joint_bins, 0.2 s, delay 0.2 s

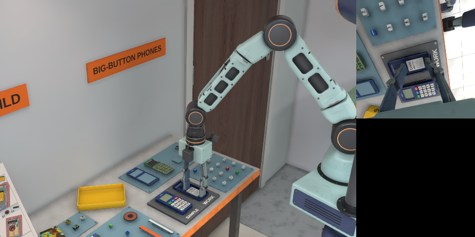R joints -28 35 10 110 -10 36 -56, 404 273 32, 0 0 -100, -98 -17 0, 55. Torso joints 352. Base. Camera -467 1121 898, 67 -59 -44, -66 -75 0

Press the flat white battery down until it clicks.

128 127 128 128 128 129 128 108 128 128 128 128
